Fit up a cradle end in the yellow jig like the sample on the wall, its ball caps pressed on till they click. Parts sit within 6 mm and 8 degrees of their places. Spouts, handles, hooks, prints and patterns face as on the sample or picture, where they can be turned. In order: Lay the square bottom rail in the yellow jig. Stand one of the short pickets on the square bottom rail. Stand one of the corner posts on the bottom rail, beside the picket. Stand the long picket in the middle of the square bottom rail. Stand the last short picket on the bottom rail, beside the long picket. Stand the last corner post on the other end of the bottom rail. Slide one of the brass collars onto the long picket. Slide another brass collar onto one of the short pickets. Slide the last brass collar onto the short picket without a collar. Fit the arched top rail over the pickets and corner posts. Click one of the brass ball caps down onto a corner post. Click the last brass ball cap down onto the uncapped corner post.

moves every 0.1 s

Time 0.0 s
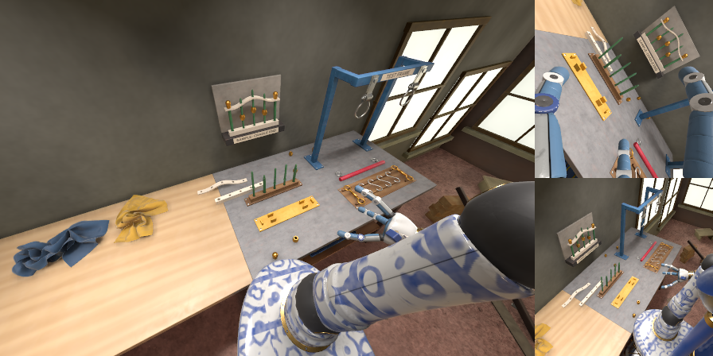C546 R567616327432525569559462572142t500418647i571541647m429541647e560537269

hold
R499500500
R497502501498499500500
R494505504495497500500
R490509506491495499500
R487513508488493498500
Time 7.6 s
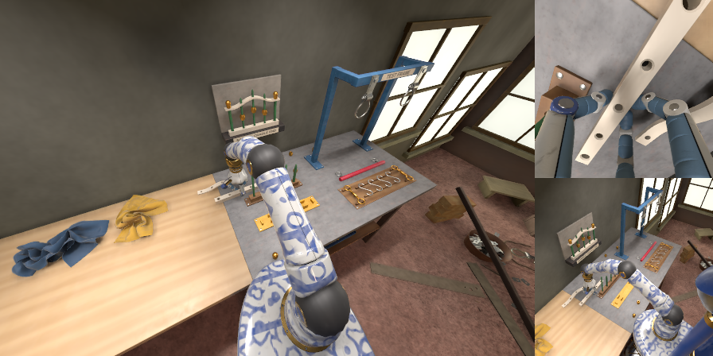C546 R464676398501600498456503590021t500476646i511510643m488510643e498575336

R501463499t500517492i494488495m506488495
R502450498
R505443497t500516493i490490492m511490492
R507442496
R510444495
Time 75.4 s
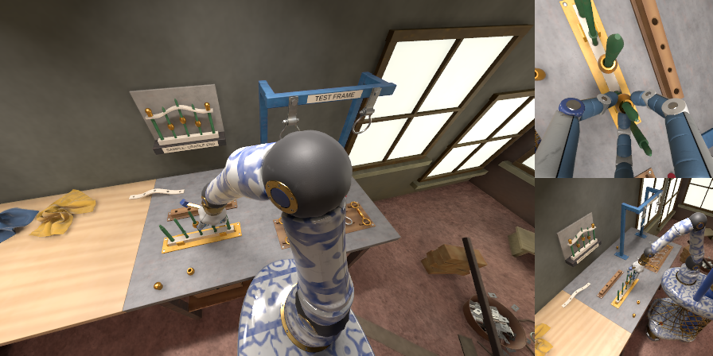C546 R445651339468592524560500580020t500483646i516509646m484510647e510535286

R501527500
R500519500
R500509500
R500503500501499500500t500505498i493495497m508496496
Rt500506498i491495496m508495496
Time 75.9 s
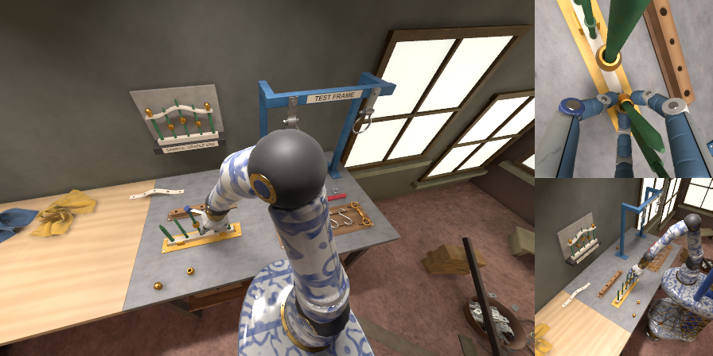C546 R445658339467591524559500580020t500483646i517509647m485510646e505537291

R500501500500500500500t500507497i490494495m509495495
Rt500508497i488494494m510494495
Rt500507497i490495495m508496496
Rt500502499i497498499m503499499
Rt500499500i501500500m499500500
Rt500498500i501501500m499501500
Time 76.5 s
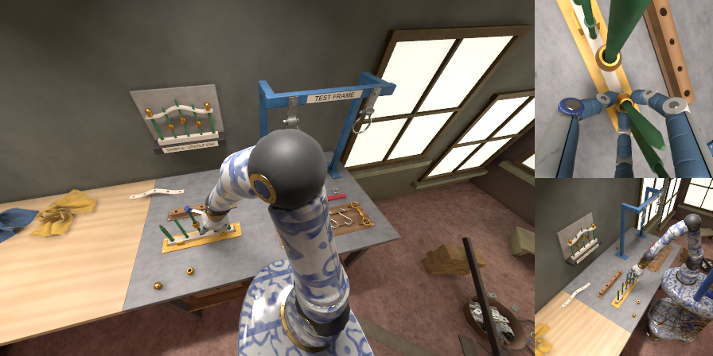C546 R445658340467591524560500580022t500481647i518509647m485510646e505537291

Rt500498500i501501500m498501500
Rt500498500i502501500m497501500
Rt500497500i502502500m497502500
Ri502502500m498501500
Rt500498500i501501500
Rm499500501
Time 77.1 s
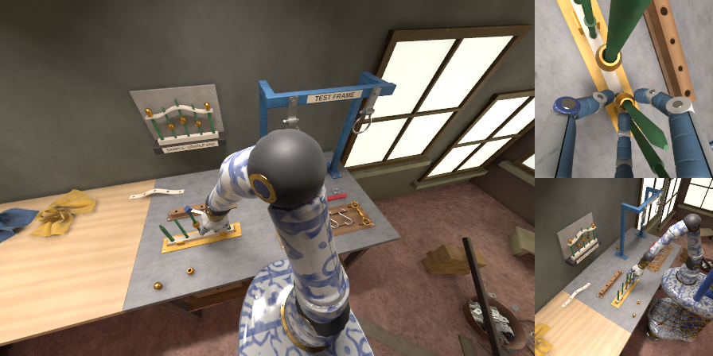C546 R445658339467591524560500580030t500477647i521511647m481511646e505538291

R500498500t500497500i501501500m497501501
R500490500
R500479500t500498500
R500465500
R500454500t500498500i502501500m498501500
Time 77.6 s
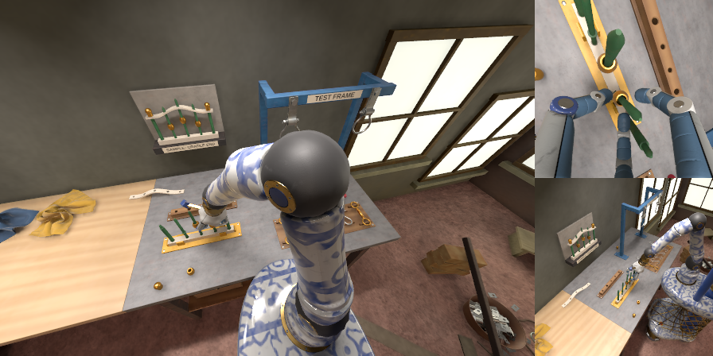C546 R445648339467591524560500580034t500475647i522512647m479512647e509535286

R500452499t500497500i503502500m497502500
R499458497500499500500
R495474488500497499500
R490490477499495499500
R485507466499493499500
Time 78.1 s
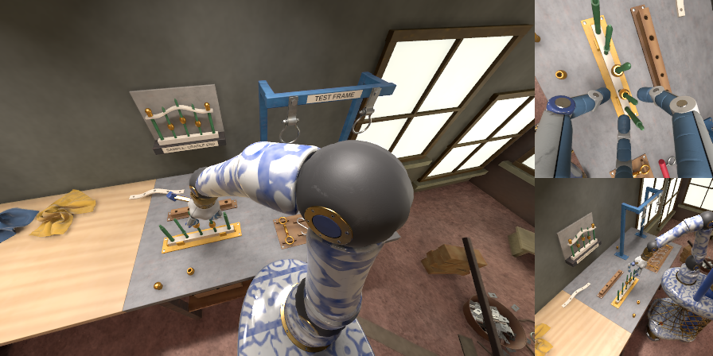C546 R442633333467592522556500583040t500472647i525514647m476514647e518532277

R483519459499490499500
R482527456500489499500
R483530458500488500500
R484534460499489500500
R485538463499490500500
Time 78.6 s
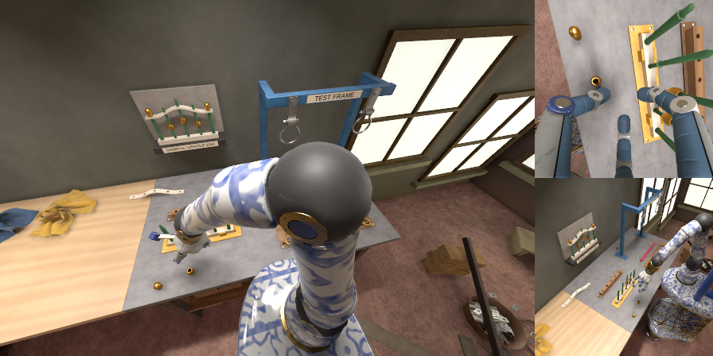C546 R433649311465592515539499592040t500472647i525514647m476514647e511533278

R487541469499491500500
R490542475499492501500
R494536484500494501500
R497526492
R500514498500498500500
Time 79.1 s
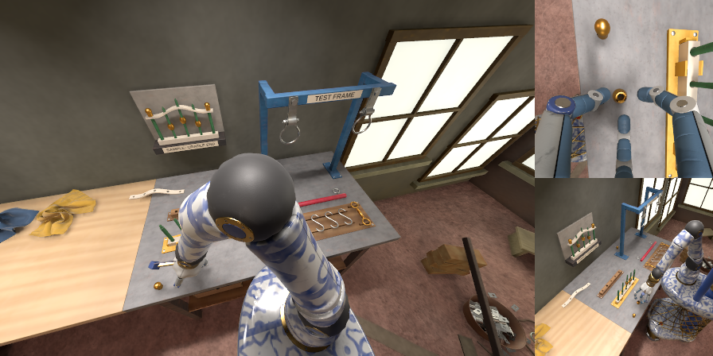C546 R429667302463592511529500596040t500472647i525514647m476514647e495539281

R501505500
hold
hold
hold
R499505501
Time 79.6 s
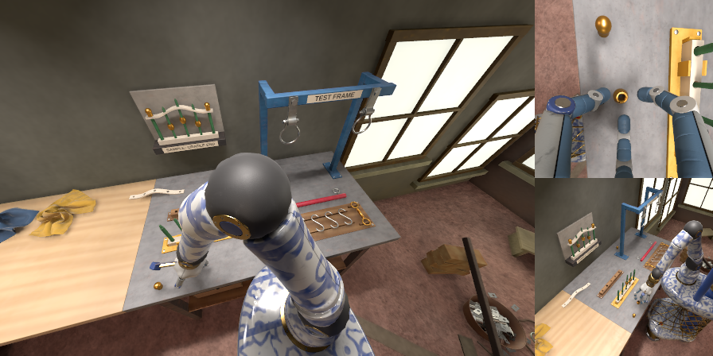C546 R429667302463592511528500596040t500472647i525514647m476514647e494540282

R498511501t500501500i499499500m501499500
R497516501t500505499i494497498m505497498
R498518501t500502500i498499500m501499500
R500517501
R500513501
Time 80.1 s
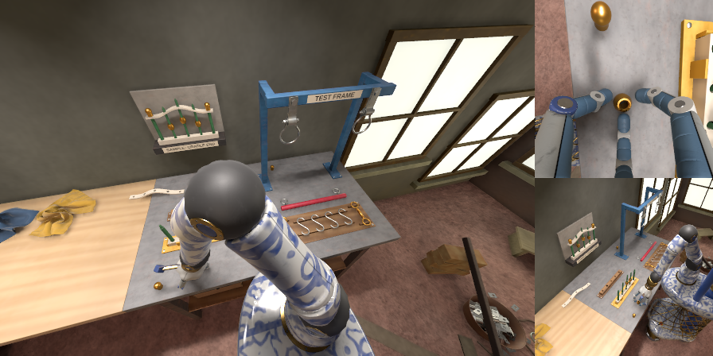C546 R429676302463592511528500596035t500474647i522513647m478513647e486544284

R500507500
hold
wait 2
Rt500505500i495497500m502498501
hold
Rt500506500i495497500m502498501
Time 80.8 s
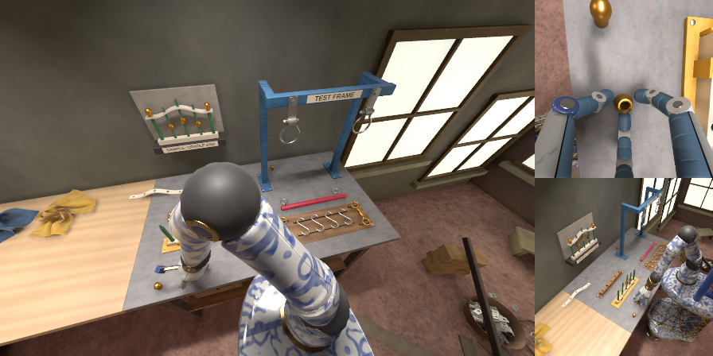C546 R429677302463592511528500596028t500477647i520511647m482511646e485545284

Rt500506500i495497500m502498501
Rt500505500i495497500m503498501
Rt500501500i495497500m500499501
Rt500503498i496498497m502498498
Rt500507496i492495495m506495496
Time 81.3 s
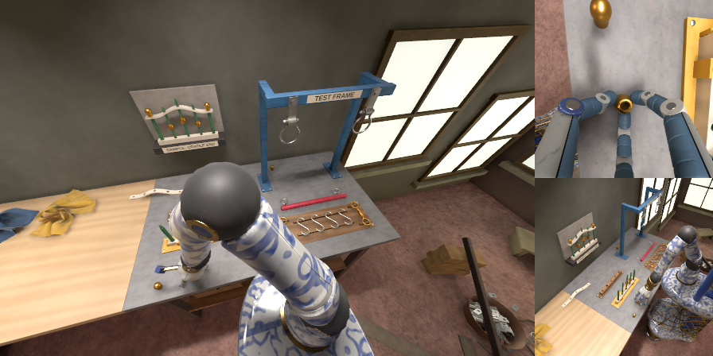C546 R429677302463592511528500596022t500481647i516509647m484510646e485545284

Rt500510495i488493493m510493494
Ri489493494m510494495
R500495500500501500500
R500486501500502500500
R499473503499506499500
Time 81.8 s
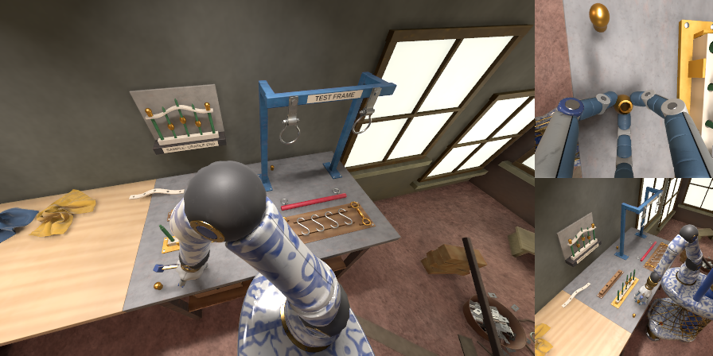C546 R429673302463592512530500595020t500482646i515509646m484510646e487543283

R497460507499510499500
R495453513499514499500e530483484
R494453517499517499500e526487486
R492455522500518498500
R491459523500519499500
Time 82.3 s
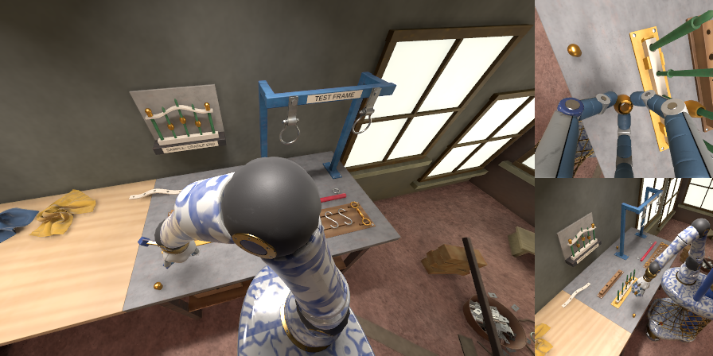C546 R426650311470593519555500584020t500482646i515509646m484510646e500536276

R490463524500519499500
R490467525501519500500
R489469527501519500500
R489469528502519501500
R489474529502517501500
